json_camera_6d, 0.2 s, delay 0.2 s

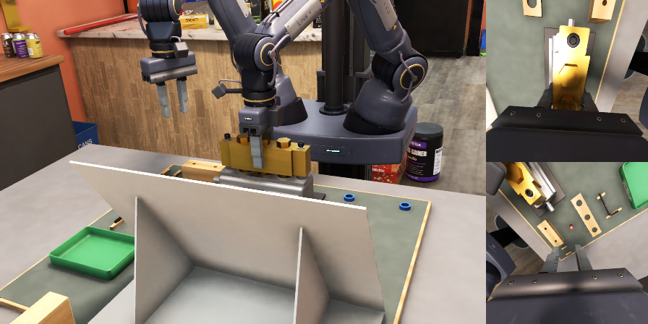R -152 -118 1095, 8 91 41, -83 29 -48, 32. L 44 -10 1043, 8 91 41, 44 -40 80, 44. Base. Camera 542, -8 -91 -41
{"right": {"position": [-0.152, -0.118, 1.095], "rotation": [0.555, 0.302, -0.775, -0.828, 0.287, -0.481], "gripper": 0.032}, "left": {"position": [0.044, -0.010, 1.043], "rotation": [-0.895, -0.112, 0.433, 0.439, -0.402, 0.803], "gripper": 0.044}, "base": [0.000, 0.000, 0.000]}

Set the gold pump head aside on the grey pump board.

{"right": {"position": [-0.142, -0.116, 1.091], "rotation": [0.504, 0.318, -0.803, -0.860, 0.269, -0.433], "gripper": 0.032}, "left": {"position": [0.045, -0.059, 1.011], "rotation": [-0.895, -0.118, 0.430, 0.439, -0.399, 0.805], "gripper": 0.034}, "base": [0.000, 0.000, 0.000]}
